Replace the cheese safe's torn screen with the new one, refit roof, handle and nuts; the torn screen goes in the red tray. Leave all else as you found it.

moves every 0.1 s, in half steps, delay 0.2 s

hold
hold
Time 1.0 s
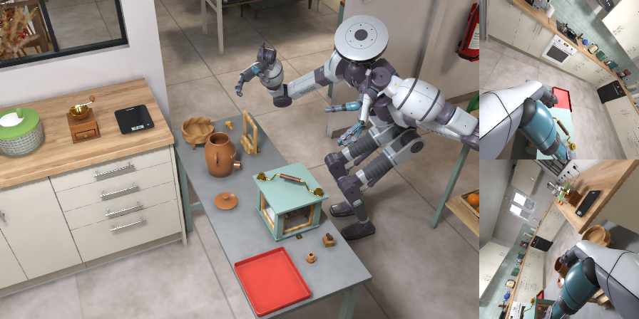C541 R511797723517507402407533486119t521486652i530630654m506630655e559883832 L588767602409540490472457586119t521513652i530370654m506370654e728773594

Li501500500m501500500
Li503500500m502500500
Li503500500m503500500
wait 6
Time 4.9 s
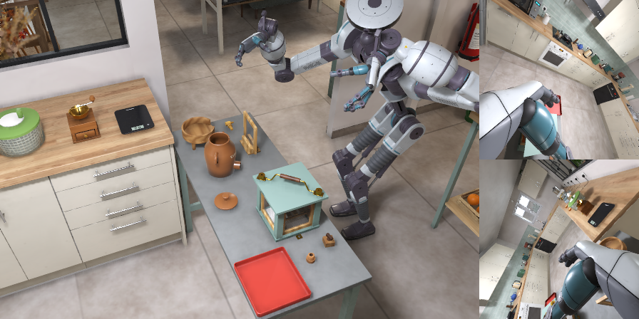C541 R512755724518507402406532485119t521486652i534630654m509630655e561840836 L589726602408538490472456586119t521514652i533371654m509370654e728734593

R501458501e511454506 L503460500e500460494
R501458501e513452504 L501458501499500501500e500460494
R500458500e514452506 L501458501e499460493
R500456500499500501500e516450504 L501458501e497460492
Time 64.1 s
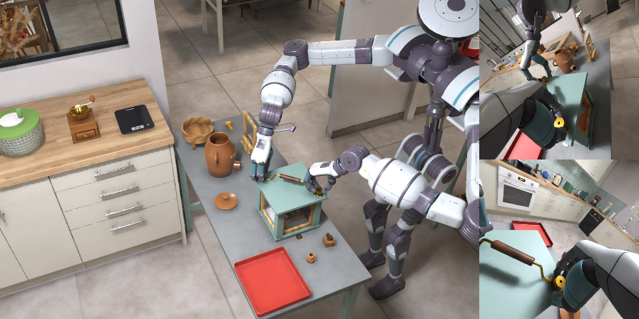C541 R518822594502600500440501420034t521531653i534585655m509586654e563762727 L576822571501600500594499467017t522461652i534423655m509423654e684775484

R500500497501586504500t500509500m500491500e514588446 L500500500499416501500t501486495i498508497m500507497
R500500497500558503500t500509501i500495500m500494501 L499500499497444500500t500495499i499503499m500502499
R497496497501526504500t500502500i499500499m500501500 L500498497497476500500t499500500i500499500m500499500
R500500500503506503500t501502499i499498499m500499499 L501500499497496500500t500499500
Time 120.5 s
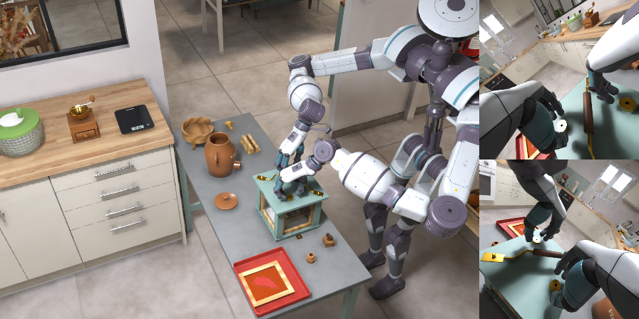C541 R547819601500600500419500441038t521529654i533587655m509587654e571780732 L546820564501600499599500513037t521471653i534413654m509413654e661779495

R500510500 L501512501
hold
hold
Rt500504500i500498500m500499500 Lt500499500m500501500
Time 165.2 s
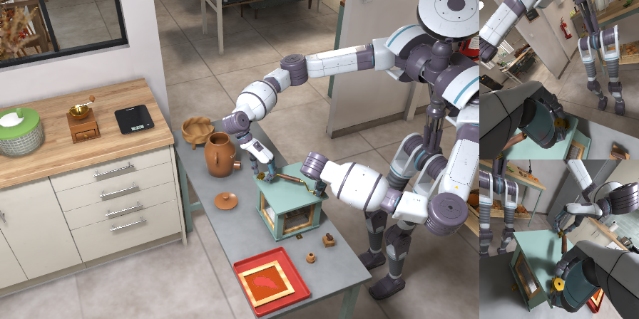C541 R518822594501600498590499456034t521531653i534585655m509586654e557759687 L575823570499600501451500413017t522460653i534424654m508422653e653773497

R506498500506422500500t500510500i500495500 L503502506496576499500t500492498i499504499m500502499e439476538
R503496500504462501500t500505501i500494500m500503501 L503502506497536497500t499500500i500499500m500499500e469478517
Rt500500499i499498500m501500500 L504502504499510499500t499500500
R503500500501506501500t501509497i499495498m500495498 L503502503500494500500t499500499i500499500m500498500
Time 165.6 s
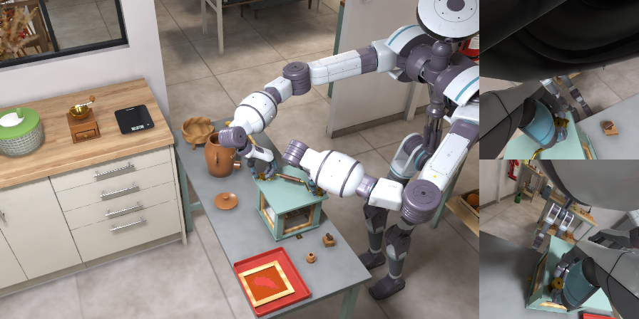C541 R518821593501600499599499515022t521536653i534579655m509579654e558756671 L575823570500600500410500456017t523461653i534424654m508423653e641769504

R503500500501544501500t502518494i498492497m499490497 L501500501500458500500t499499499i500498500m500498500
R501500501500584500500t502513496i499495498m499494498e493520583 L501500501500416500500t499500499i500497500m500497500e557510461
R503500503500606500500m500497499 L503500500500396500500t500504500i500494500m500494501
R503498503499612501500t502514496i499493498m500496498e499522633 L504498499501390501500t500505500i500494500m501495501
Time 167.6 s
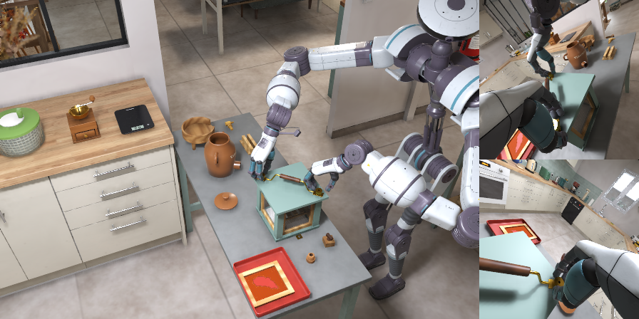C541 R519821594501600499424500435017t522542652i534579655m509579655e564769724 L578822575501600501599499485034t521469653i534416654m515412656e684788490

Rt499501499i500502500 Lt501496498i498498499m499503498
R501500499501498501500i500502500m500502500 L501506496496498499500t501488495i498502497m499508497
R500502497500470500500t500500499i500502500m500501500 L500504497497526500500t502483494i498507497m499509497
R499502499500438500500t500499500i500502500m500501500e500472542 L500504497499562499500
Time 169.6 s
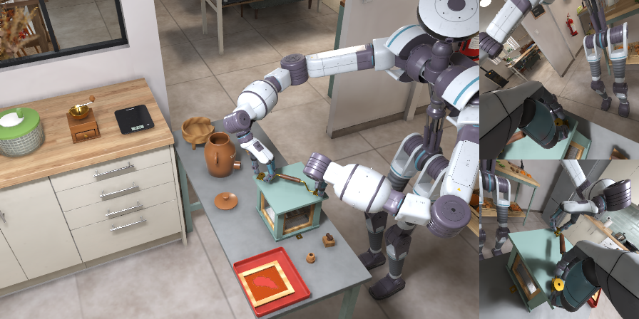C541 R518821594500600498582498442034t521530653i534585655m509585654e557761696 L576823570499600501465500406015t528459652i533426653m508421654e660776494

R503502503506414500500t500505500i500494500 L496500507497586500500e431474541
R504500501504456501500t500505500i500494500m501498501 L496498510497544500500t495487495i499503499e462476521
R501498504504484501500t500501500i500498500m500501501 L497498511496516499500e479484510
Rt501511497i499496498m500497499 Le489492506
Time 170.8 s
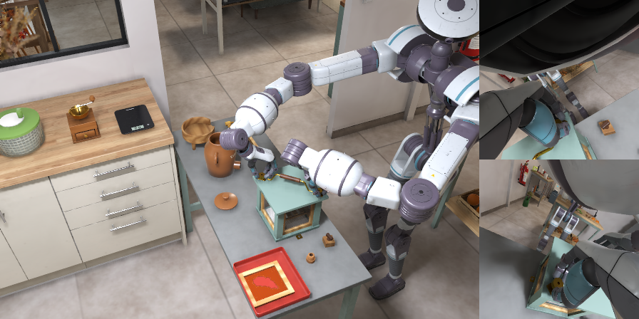C541 R518821593501600501600499509017t520538653i534576654m508575653e558756672 L576823569501600500408501462011t534456650i533427652m509420654e640768504

R503500506499610501500 Lt499502500i500498500m500499500
R504500504497610500500e504520640 L500492500t498507501i500494501m500495500
R504500504496610499500t505524493 L500484500t493514502i501489501m500491500e497482494
R506500503496602499500e512498623 L500474500t490514502i501489501m500493500e496466490
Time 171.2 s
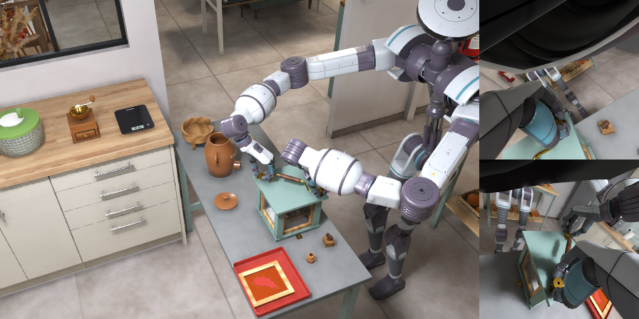C541 R518822594500600502576501436017t519538653i534576654m508575654e557760697 L576823569501600500408501462017t533458651i533424653m509418654e641768504

R506500503497588500500e512480600 L501470501t492509502i501492502m500497501e497462492
R507502501497580500500t507524492 L503470500t495504501i500496501e497472494
R506502500496574501500 L501476499
R506500500497566500500e507472550 L501484499t498500500
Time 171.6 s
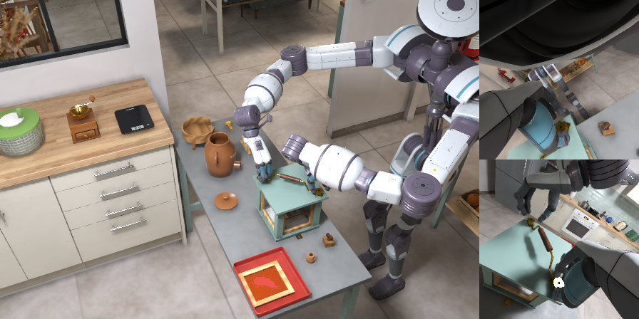C541 R518821594500600501518501402017t519539653i534576654m508576654e559757718 L576816569500600500408500462039t523472653i534413655m509412654e640761503

R507500499497562500500 L500488500t499500500
R507502499499562501500e507492527 L500488500501496501500
R508502497500564500500t507523492i497489496m500491496e511528517 L501492499501476501500
R508502497500566500500e513560507 L501498499500452500500
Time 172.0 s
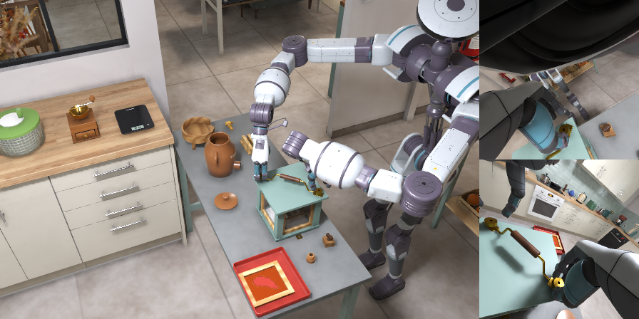C541 R518822594500600500470500405016t519539653i534577654m508576654e561752726 L575813570500600500408500460040t522472653i533412654m509412655e640760502

R507500496499568501500e516578496 L501500499500442500500
R506500494500578503500e519600476 L501500499500432500500
R504500496501590501500e517608449 L501496496501418501500
R504498496501578501500 L501500496501408501500
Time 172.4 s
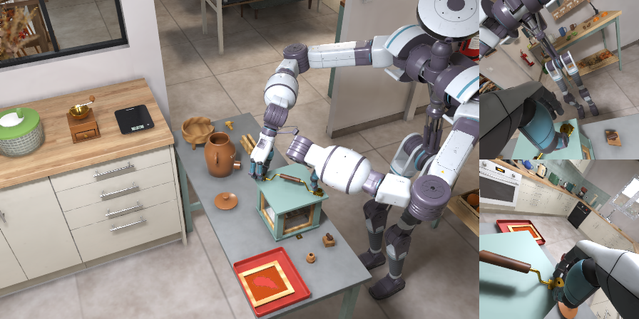C541 R518822594501600500426500433017t519539653i534577654m508576654e564768725 L575813570500600499432499426040t522472653i533412654m509412655e648761497

R504498496500546503500t508522493 L501500496501404501500e589500451
R504500496500518503500 L500498497503404503500
L501498501501404504500
L503500500503408503500e582486464
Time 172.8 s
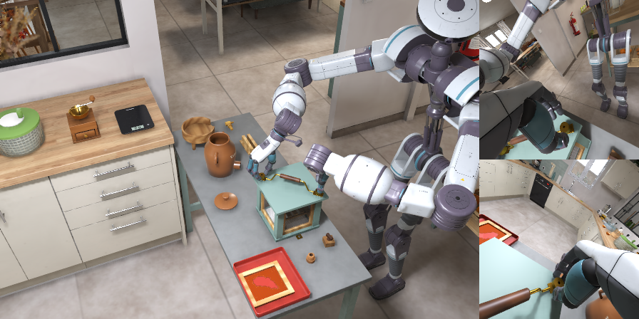C541 R518822594500600500407500464017t518539653i534577654m508577654e565777718 L575813569501600498487498401040t522472653i533412654m509412655e660761489

L501498499503416503500
L501498499501422504500
Rt510522493 L503500500501426504500e545504489
L501500501501426504500e535540499
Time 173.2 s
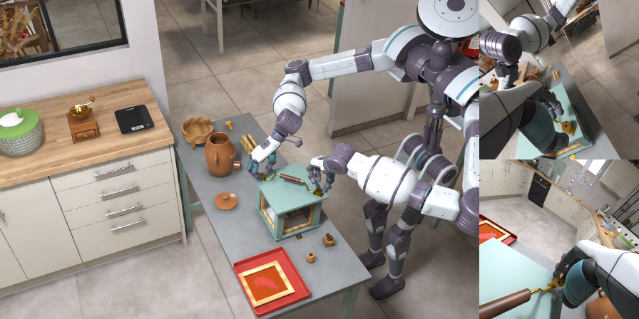C541 R518822594500600500406500465017t519539653i534577654m508577654e565778718 L576813569501600498557498418040t522472653i533412654m509412655e679758481

L501500501500426503500e524568510
L501504499499424501500
L500498497500422503500
L500500500500416503500
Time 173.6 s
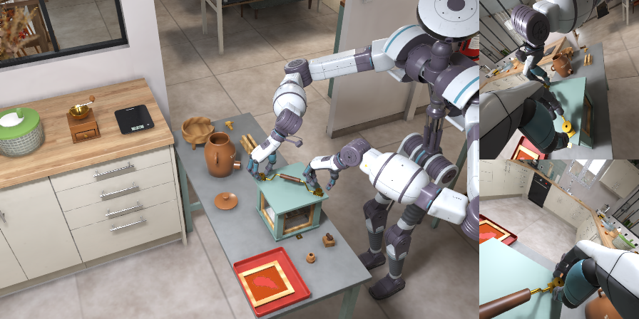C541 R518822594500600500406500465017t519539653i534577654m508577654e565777718 L576813570501600499589498455040t522472653i533412654m509412655e683765481

L500500500499410501500
Rt511522493 L500500500497428500500
L500500500496464501500
R503498497
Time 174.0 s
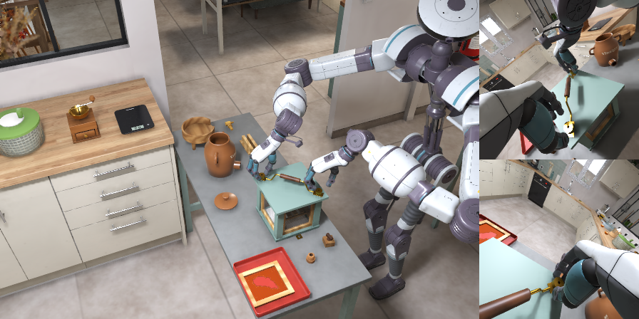C541 R518822594500600500406500465017t519539653i534577654m508577654e565777717 L576813570501600500599499516040t522472653i533412654m509412655e678773485

L501500499
hold
hold
Rt507517495i498490497m500492497 L504500490
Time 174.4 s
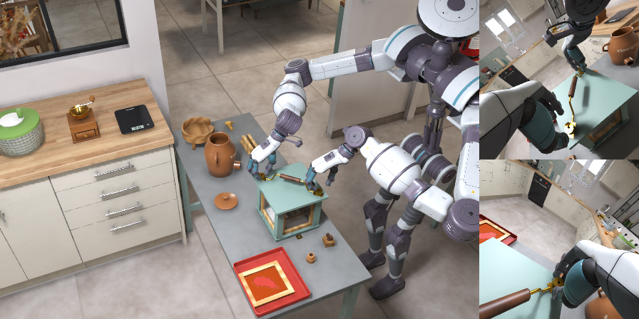C541 R518822594500600500406500465017t520539653i534578654m509576654e565777718 L576813569501600499597500524040t522472653i533412654m509412655e674775487

Rt503506499i499497499m500497499 L510500479
Rt500499500i500501500m500501500 L513500470
L513500470
Rt501499500i500501500m500501500 L511500475
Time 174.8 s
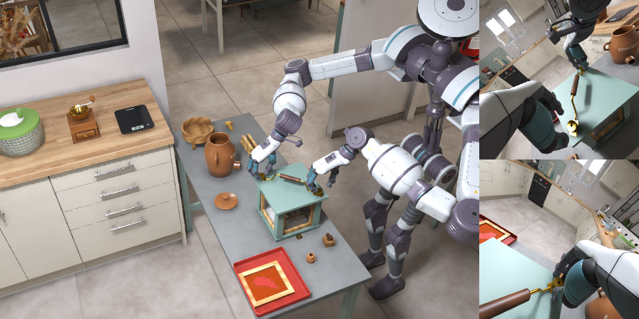C541 R518822594500600500406500465019t520538653i534579655m509577654e565777717 L577813566501600498597500524040t522472653i533412654m509412655e678774486

L509500480
R501500499500498500500t501497500i500503500m500502500 L504500487
R501500499500488500500t501493500i500507500m500506500
R501500499501458499500m501507500
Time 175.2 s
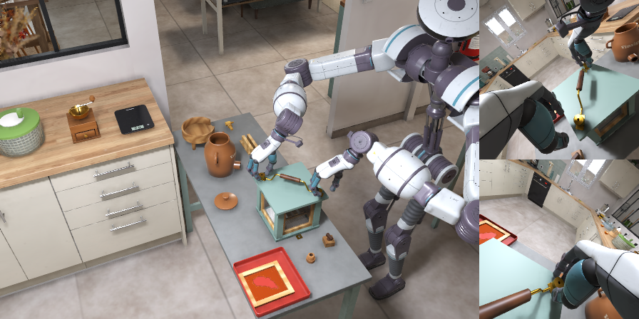C541 R519822594500600500406500465022t520537653i534580655m508579654e565777717 L579813561501600499597500524040t522472653i533412654m509412655e683773484

R500500500500428497500t500496500i500503500m501506500e500468545
R499500501499418499500t500499500m500502500e493444547
R499500504499422499500m500499500e487426535
R499500504497426497500e484416518
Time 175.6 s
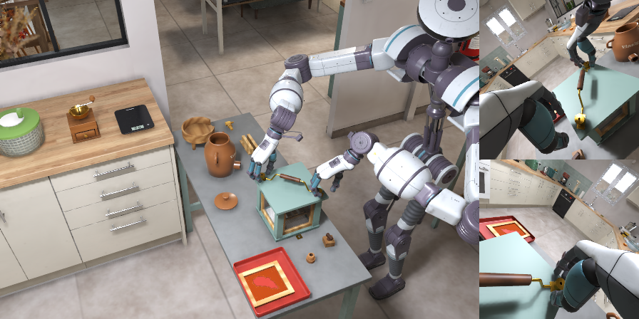C541 R519822593500600501426501433035t521531653i534586655m509587654e565774722 L579813561501600499597500524040t522472653i533412654m509412655e683773484

R496498501497430497500e484430504
R496498501497434497500e487460490
R497502500497436497500
R496496499499434499500
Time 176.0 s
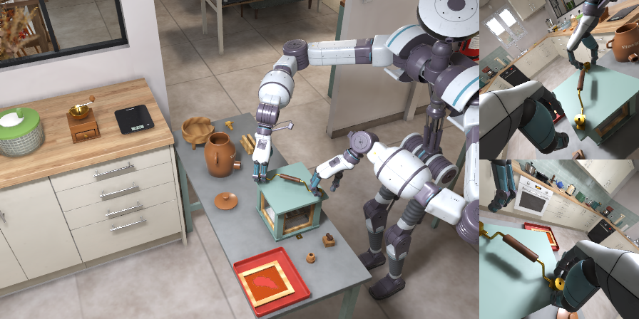C541 R519822594500600501478501402035t521530653i534586655m509585654e561757725 L579813561501600499597499524040t522472653i533412654m509412655e683773484

R499498501500430497500
R499500499500424497500e490516436
R499500499501418499500
R499500499501408499500
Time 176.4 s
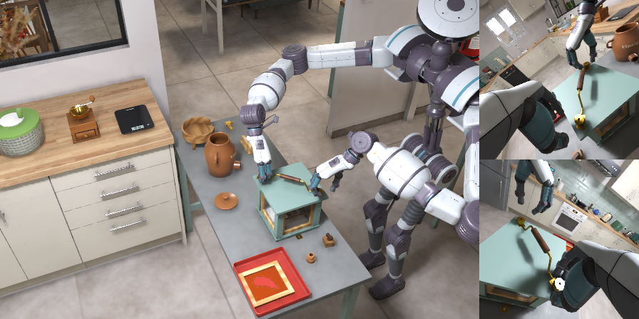C541 R518822594500600499531499405035t521530653i534586655m509585654e560760716 L579813561501600498597500524040t522472653i533412654m509412655e683773484

R500502497501398499500e486496378
R500502497503392500500i500499500
R499502499504390499500t500502500i500498500m500498500
R500500497504390499500t500505500i500495500m500495500e503472364
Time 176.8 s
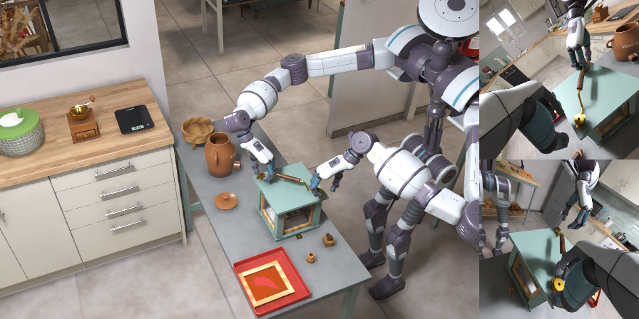C541 R518821594500600498582499442034t521530653i534585655m509585654e558761700 L579813561501600498597500524040t522472653i533412654m509412655e683773484

R501498499506400500500t500508500i500492500m501497501
R503500500506434503500t500509500i500495500m501498501
R503498500504472501500t500504500i500495500m500496500
Rt500501500i500499500m500499500
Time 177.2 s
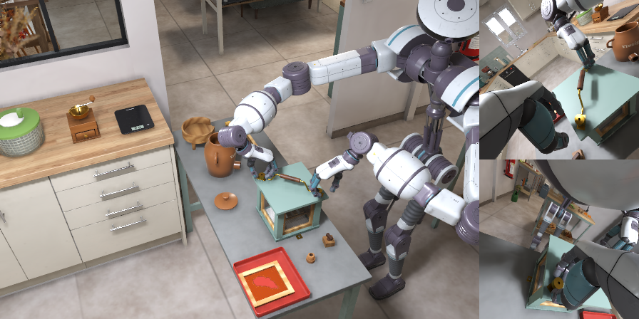C541 R518822593501600499599499517022t521536653i534579655m509579655e558756671 L579813561501600499597499524040t522472653i533412654m509412655e683773484

Rt501510497i499495499m499497499
Rt502519494i498492497m499494497
Rt503524492i498490497m499491496
hold
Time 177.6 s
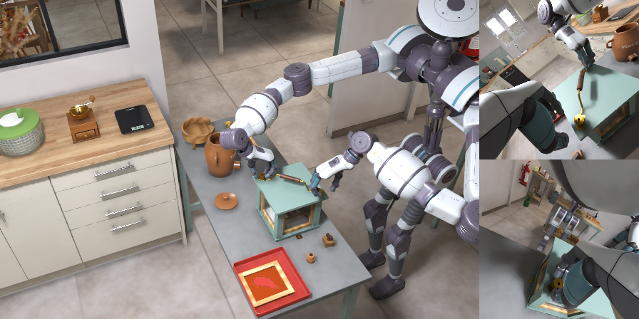C541 R518822594501600500598499520019t521537653i534577655m509577654e558756669 L579813561501600499597500524040t522472653i533412654m509412655e683773484

Rt502523493i498489497m500490497
hold
R503500500500506500500m500491496
R501500501501536501500
R501500501501578501500e491514579
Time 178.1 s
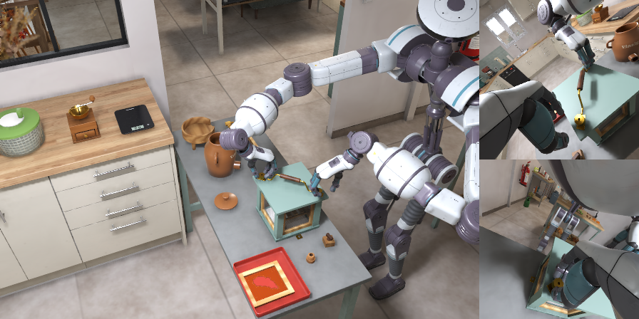C541 R518822594501600500598499518017t521538653i533576655m509576654e558756669 L579813561501600499597500524040t522472653i533412654m509412655e683773484

R503500503499602501500
R503500503497610500500e497522633
R503500500497610500500t510523493m499490496
R503500500497608500500e511512636
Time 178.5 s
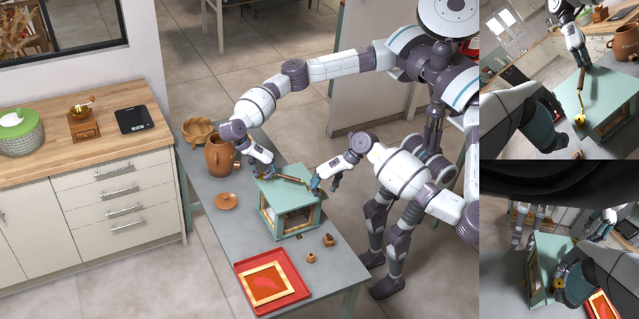C541 R518822594500600502588501452016t514539652i534575654m509577654e557759690 L579813561501600499597500524040t522472653i533412654m509412655e683773484

R503500500496602501500t514522494m499489496e514496625
R503500500496590501500t516523494e514480605
R501500499496580501500
R501500499494558500500
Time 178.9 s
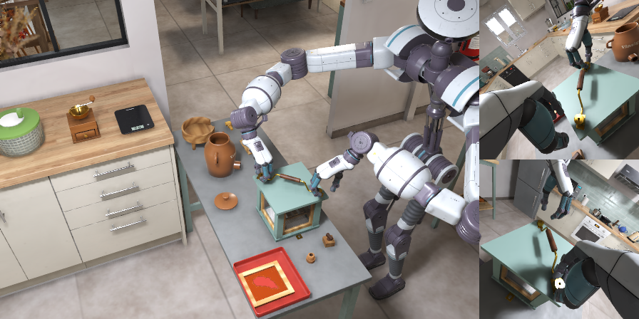C541 R518821594501600502533502406016t516539653i534573654m508578654e559758714 L579813561501600499597500524040t522472653i533412654m509412655e683773484

R499500499496526501500i499494497m500486494
Rt502521493i499495498
hold
R496500499t500519493
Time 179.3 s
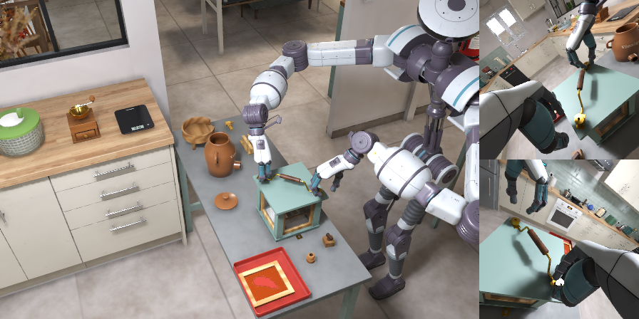C541 R519821594500600500508500400014t525540653i533571653m509579655e560756721 L579813561501600499597500524040t522472653i533412654m509412655e683773484

R496500499500502500500t500509497i499498499m499493497 L497492497501500501500
R499500499t501500500i500500499m499500500e499492501 L496480493501502504500i500499500
R500498500t501500500i500501500m500501500 L492472477503506508500t500504500i500496500m500496500e530476485
Rt501500500 L487468459506512517500t500507500i500492500m500492500
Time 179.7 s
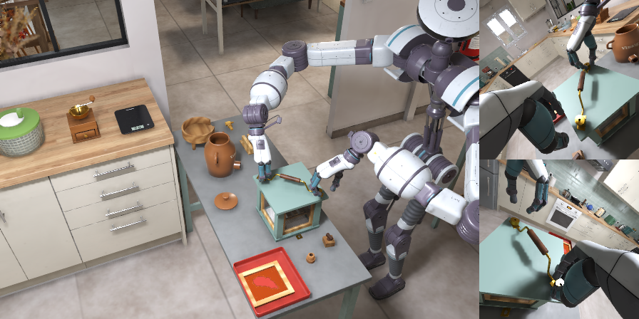C541 R519821594501600500507500400016t525539653i533572653m509579655e560757721 L579811561500600499597501524040t522472653i533412654m509412655e683773483

Ri500501500m500501500 L483462446507514524500t500509500i500491500m500491500
Rt500499500i500501500m500501500 L482464442508516525500
R500494500t499495500i500506500m500505500 L480464443508516525500m500497500
R500484500t497490500i500511501m500508500 L480464446508516525500
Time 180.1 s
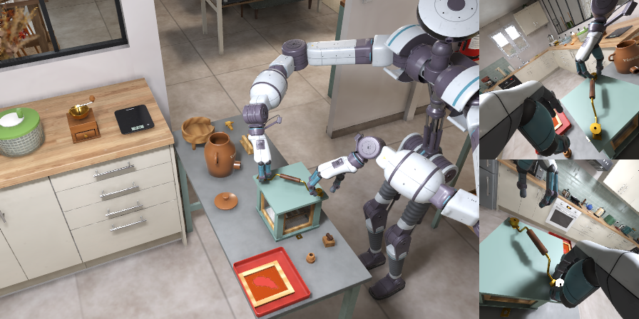C541 R519821594500600500507500400019t526538653i533574653m509581655e560755722 L575804552487599503598513516056t522480653i533404654m509404655e694768480

R500470500t497491500i500512501 L483472455507512521500t500501500
R500462500t497494500 L489478466504508516500
R499462501t498498500m500500499 L494488480504504510500
R499472501i500502500 L497496492
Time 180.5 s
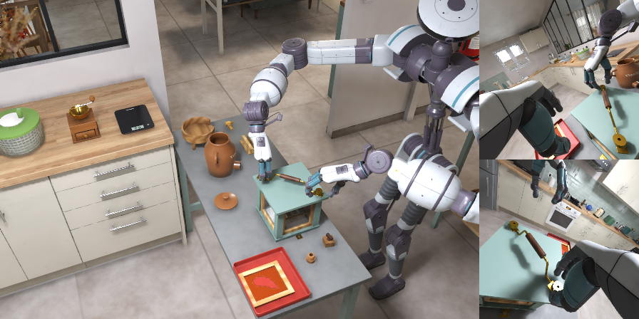C541 R519817594500600500507500400038t523529654i533585654m509589655e560754722 L570797542472595510596528507059t522482653i533402654m509402655e708762477

R500484500500516500500
R500494500500542500500e503474523
R500498500500558500500
R503498500500564500500e507500521
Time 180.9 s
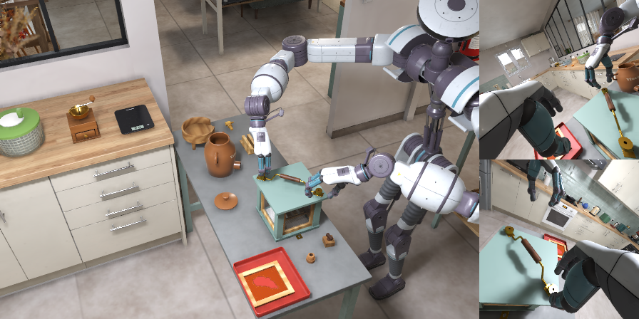C541 R519811594500600500492500400040t522527654i533588654m509588654e560749725 L569796540469594512595530506059t522482653i533402654m509402655e711761476

R503500500499564501500e508540514
R501502499500568503500e510570501
R499502499501576501500e510584484
R497498497500584503500
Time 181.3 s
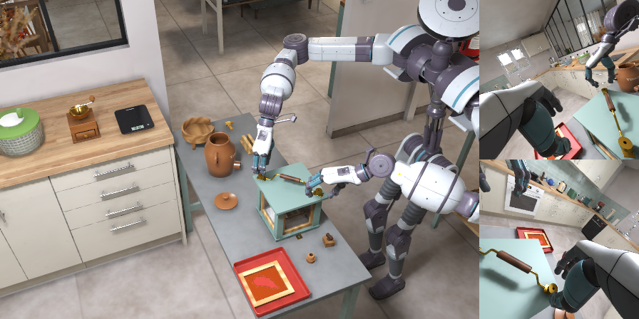C541 R519811594501600500446501416040t522527654i533588654m509588654e562756727 L570796540469594512595530506059t522482653i533402654m509402655e711762476

R500500497500586503500
R504492501500570503500
R507484513499534504500
R514474531496502507500t500498499i500503500m500503500
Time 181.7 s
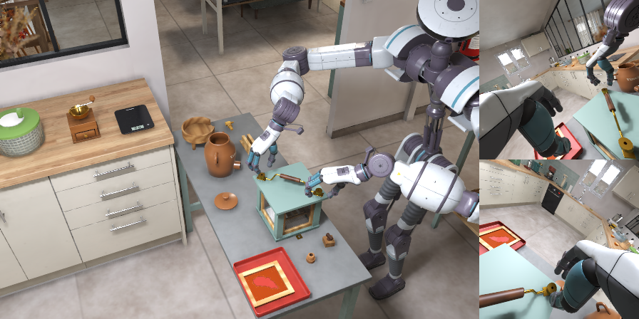C541 R519811594500600499408500461040t522527654i533588654m509588654e562764720 L570796540469594512595531506059t522482653i533402654m509402655e711761476

R525468562487484510500t500494499i500506500m500507500
R534466585482476513500t500491500i500509500m500509500
R536466594479472513500m500507500e560484646
R538468589479472513500e571476643
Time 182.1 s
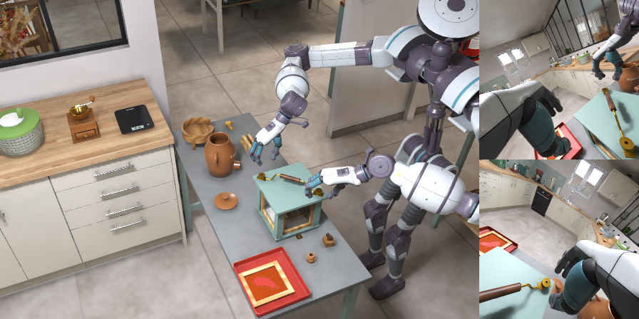C541 R523805603494600492410491457048t522524653i533593654m509593654e565764730 L569796540469594513595531506059t522482653i533402654m509402655e711761476

R536468585479472513500t500498500e579472636
R531470577480474511500
R522482560486480508500
R514484537490488504500
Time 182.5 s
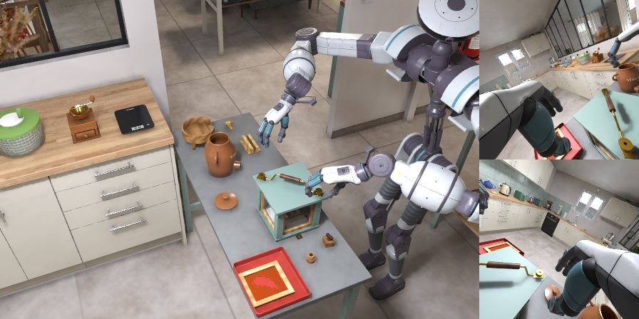C541 R531797623486595473424473441059t522518653i533598654m509598654e583758767 L570796540469594512595530506060t522482653i533402654m509402655e711762476

R506494517
hold
hold
hold
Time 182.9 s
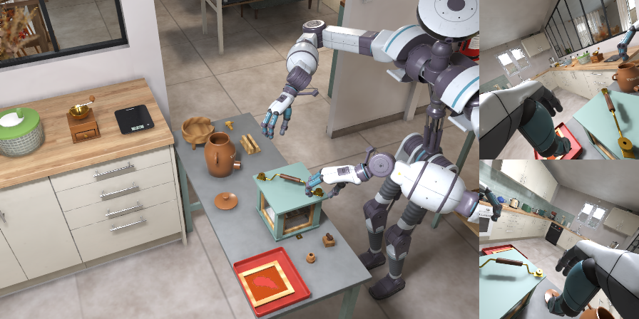C541 R533795628486594468428468439059t522518653i533598654m509598654e589755774 L570796540469594512595531506060t522482653i533402654m509402655e711762476

hold
hold
hold
hold
